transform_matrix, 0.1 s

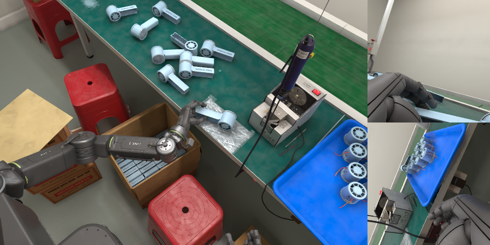R 496 -318 118, 56 82 9, 74 -45 -49, 75, tips 13 -5 104, 17 83 105, 3 83 105, -11 84 102, -24 84 88. L 739 53 34, 92 -24 -33, -38 -78 -50, 27, tips 13 -20 104, 20 -59 105, 5 -59 105, -8 -34 56, -18 -33 49. Camera 299 -307 870, 36 38 -85, 73 -68 0
right matrix: 0.366 0.742 0.562 0.496 -0.343 -0.454 0.822 -0.318 0.865 -0.494 0.089 0.118; gripper: 0.075; thumb: 0.013 -0.005 0.104; index: 0.017 0.083 0.105; middle: 0.003 0.083 0.105; ring: -0.011 0.084 0.102; little: -0.024 0.084 0.088
left matrix: 0.136 -0.380 0.915 0.739 -0.580 -0.779 -0.237 0.053 0.803 -0.499 -0.326 0.034; gripper: 0.027; thumb: 0.013 -0.020 0.104; index: 0.020 -0.059 0.105; middle: 0.005 -0.059 0.105; ring: -0.008 -0.034 0.056; little: -0.018 -0.033 0.049

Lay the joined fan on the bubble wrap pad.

right gripper: 0.076
left matrix: 0.136 -0.380 0.915 0.735 -0.580 -0.779 -0.237 0.053 0.803 -0.499 -0.326 0.036; gripper: 0.033; thumb: 0.013 -0.017 0.105; index: 0.020 -0.062 0.105; middle: 0.005 -0.062 0.105
